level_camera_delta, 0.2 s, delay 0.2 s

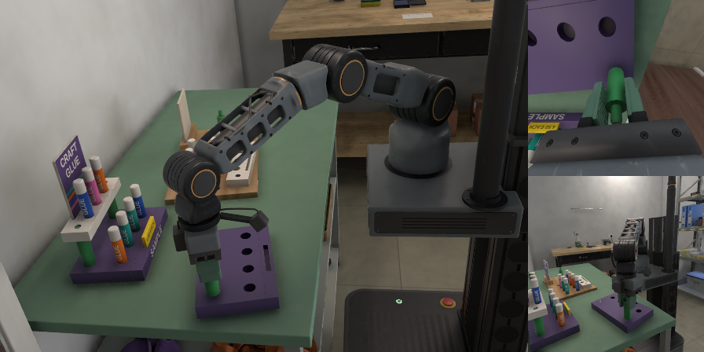R -156 588 722, 0 100 0, 15 0 -99, 25. Base. Camera 678, -5 49 87, 100 10 0

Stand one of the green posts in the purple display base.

R500504501500593500495 B500500500
